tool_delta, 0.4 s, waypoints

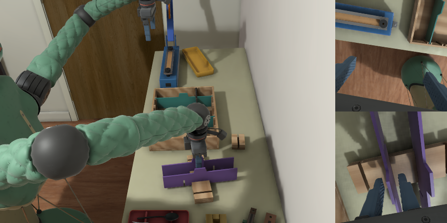R 37 907 861, 0 100 0, 9 0 -100, 24. L -128 658 1427, 0 100 0, -14 0 -99, 110. Camera 977, -5 61 79, 100 8 0

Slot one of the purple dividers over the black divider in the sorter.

R500499502500500500476 L500500500
